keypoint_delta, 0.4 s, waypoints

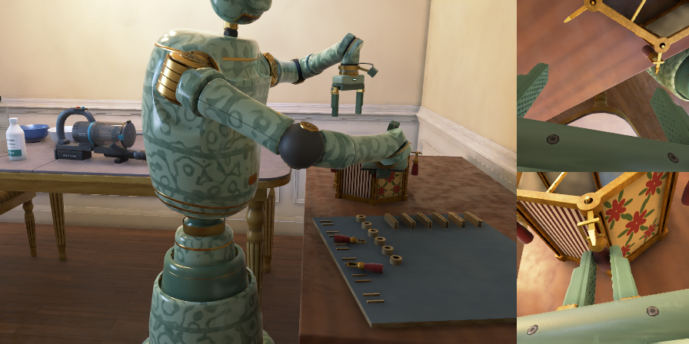R 336 321 1268, 9 50 86, 99 2 -11, 17. L 298 194 1563, 1 100 -1, -77 0 -64, 110. Base. Camera 435, 0 25 97, 100 -1 0

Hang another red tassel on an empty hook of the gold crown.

R501505506505499499493499500 L500500500 B500500500
